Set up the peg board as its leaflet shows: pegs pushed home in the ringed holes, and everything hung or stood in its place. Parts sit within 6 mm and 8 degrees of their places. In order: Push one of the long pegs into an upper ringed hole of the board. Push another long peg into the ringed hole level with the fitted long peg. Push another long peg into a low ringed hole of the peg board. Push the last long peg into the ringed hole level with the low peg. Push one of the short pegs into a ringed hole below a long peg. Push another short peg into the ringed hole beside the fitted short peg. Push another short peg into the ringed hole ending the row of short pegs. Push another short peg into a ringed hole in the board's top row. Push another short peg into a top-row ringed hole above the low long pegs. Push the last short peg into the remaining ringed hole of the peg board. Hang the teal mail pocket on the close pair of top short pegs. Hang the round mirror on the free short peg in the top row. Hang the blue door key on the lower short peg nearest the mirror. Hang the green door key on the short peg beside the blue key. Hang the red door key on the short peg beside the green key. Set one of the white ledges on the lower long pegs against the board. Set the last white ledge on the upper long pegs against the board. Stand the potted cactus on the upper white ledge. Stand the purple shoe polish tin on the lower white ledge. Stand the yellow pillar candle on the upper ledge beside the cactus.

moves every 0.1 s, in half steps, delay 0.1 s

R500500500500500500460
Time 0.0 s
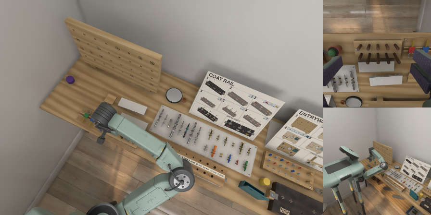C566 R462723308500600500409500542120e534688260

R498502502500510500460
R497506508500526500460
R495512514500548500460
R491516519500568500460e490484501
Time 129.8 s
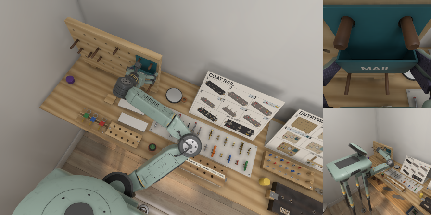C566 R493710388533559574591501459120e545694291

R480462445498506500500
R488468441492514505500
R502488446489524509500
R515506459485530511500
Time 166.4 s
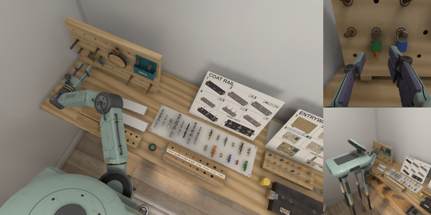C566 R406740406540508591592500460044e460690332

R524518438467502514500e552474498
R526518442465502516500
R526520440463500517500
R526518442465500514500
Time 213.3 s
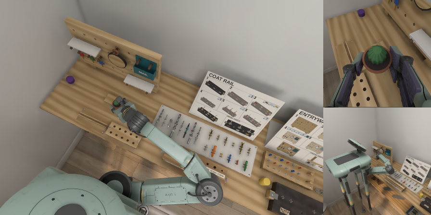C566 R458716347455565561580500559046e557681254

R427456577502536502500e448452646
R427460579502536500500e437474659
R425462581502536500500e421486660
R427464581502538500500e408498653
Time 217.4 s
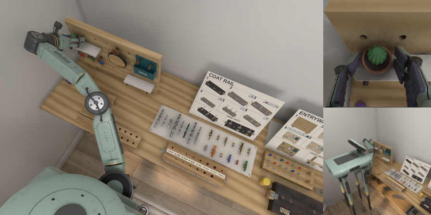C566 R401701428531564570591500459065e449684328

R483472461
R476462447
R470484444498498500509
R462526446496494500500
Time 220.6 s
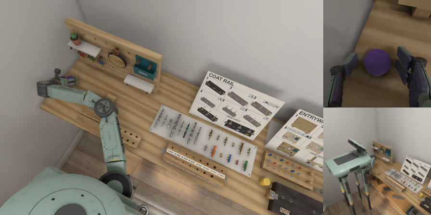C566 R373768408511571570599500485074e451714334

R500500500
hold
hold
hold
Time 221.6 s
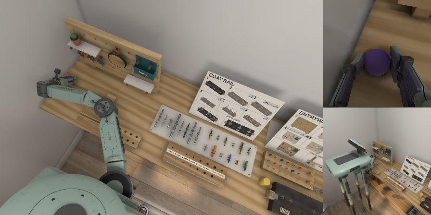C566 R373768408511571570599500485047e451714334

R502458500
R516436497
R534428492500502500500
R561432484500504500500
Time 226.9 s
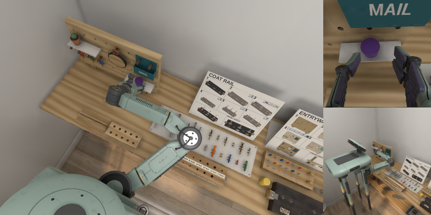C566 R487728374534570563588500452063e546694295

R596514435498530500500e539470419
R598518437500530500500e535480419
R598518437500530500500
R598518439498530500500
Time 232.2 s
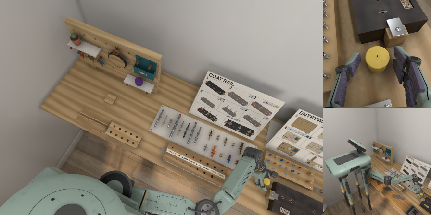C566 R661767258555571456437500422060e561713225

hold
hold
hold
hold
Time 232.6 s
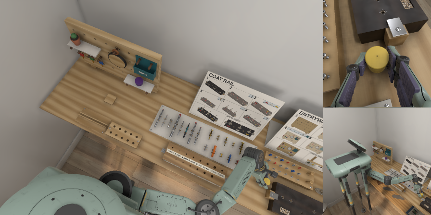C566 R661767258555571456437500422037e561713226

hold
R500480500
R498458502
R485436509500498500500
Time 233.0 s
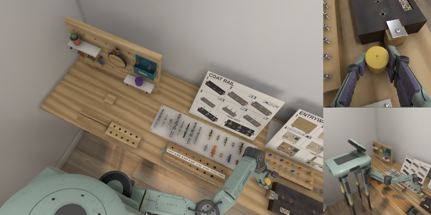C566 R661763259555571456437500422036e561711225

R467432518500494500500
R442438534500488500500
R421456547500482500500
R410468556500480500500
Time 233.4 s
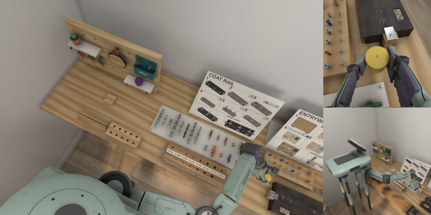C566 R650751265559571461444500417036e558704218

R408470558500482502500
R410472556500482502500
R408470556500480502500
R408472556500480502500e491472493
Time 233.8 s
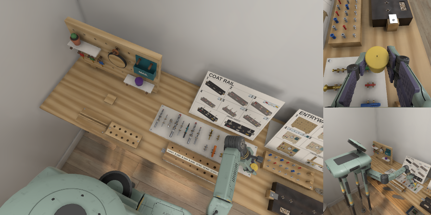C566 R631744277564571470457500410036e555699213

R408470556500480502500
R408472556500482502500
R406470557500480500500
R408472558500480500500
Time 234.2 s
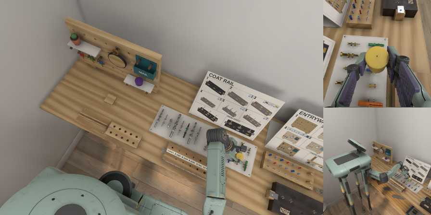C566 R611738289568571479470500405036e554693213

R406470559500480502500
R406470559500480502500
R408470556500480500500
R408472556500480500500
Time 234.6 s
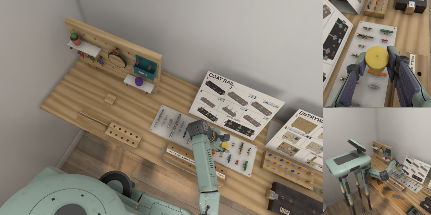C566 R592732301570570489484500401036e555689217

R408472558500480502500
R404470561500480502500
R404470559500480502500
R406470559500480500500
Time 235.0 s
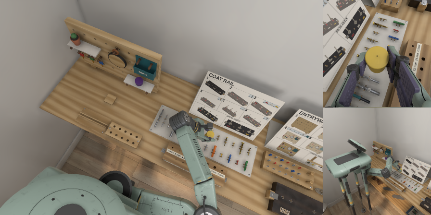C566 R572725313571571500499500400036e556685227

R408472556500480500500
R408474556500480500500
R408472556500480500500
R408474558500480502500
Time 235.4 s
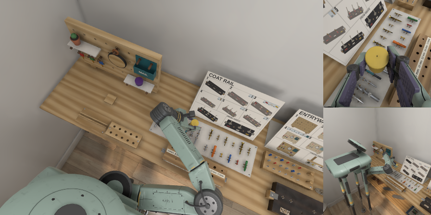C566 R553719325570570510513500401036e556679242

R406476559500480502500
R406478559500480500500
R406478559500480500500
R406478557500478502500
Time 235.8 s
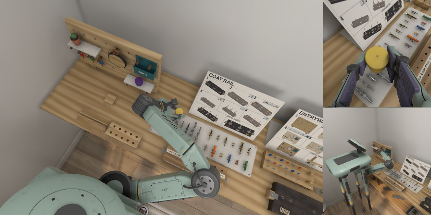C566 R533715337568571519527500404036e552673259

R406480557500478502500
R404482557500480500500
R406482557500480500500e461484581
R404482559500478500500
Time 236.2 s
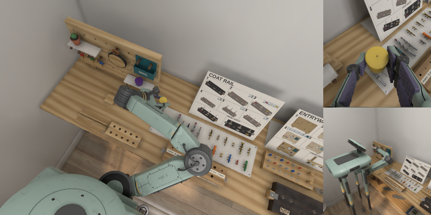C566 R512710349564571529542499409036e545668277

R408484556502478500500
R406486557502480500500
R406486557500480502500
R404484559500478502500
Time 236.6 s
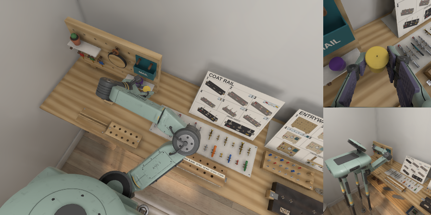C566 R492707362559571538554499416036e533665292

R406484557502478500500
R406484557502478500500e442498558
R402484559500478500500e440508560
R406486557500480500500e442528568
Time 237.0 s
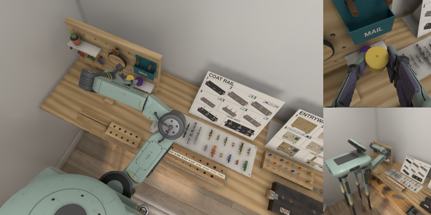C566 R472704374553571547567499426036e520664305

R406486557502480500500e440528562
R406486559502478502500
R406484557502478500500
R404482557502478500500
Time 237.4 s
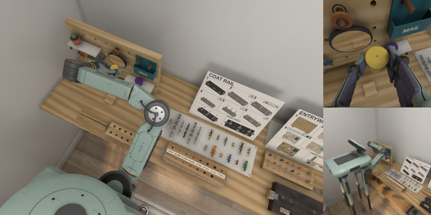C566 R452701386545571554577499436036e506668316

R404484557502478500500
R404484559500478502500
R404484559502478502500e424516531
R410484556502480500500e426532533
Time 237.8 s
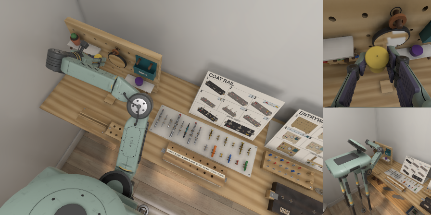C566 R431697398536571560586500448036e489669323

R419486550502482500500e432530527
R433490541502484500500
R448492532502488500500
R473494520502492502500
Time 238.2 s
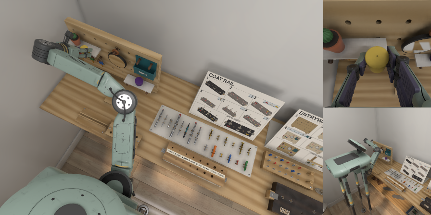C566 R416695407530571564591499458036e476673327

R493498509
hold
hold
hold
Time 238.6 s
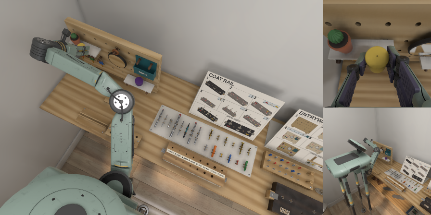C566 R415695408528571565591500460036e475674327

hold
R507504512
R512508525
R516512535
R519514537
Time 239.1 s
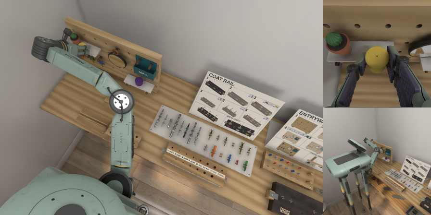C566 R417696411528571564591500459036e475675328

R519514537
R516516535
R509516521
R503516508
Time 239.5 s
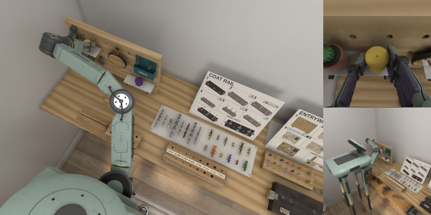C566 R421699419528571564591500459036e475677329

R500510500
hold
hold
R500500502500500500519
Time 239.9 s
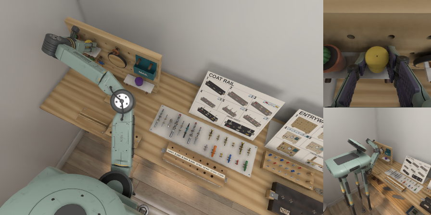C566 R421701419528571565591501460036e476678329

hold
R500500500
hold
hold
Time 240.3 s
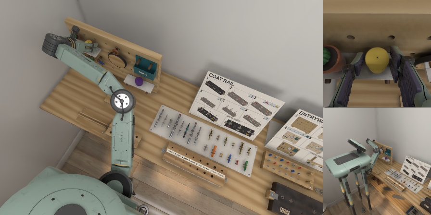C566 R421701419528571565591500460056e476678329

hold
R498496494
R493486484
R488474471
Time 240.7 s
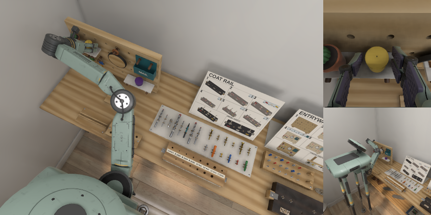C566 R420700418528571565591501460056e476677329

R481464459
R479464449
R474474440
R471494434500502500540
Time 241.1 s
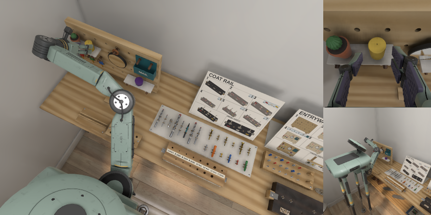C566 R415693407528571565592501460056e476673327

R469518432498502498540
R472528440498500498540
R481524455498500500540
R490516473
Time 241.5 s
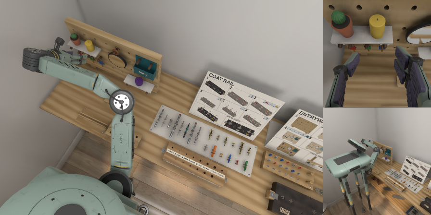C566 R410697395529571565591500459076e476672326

R495508488
R498502498
R498500500500500500500
hold
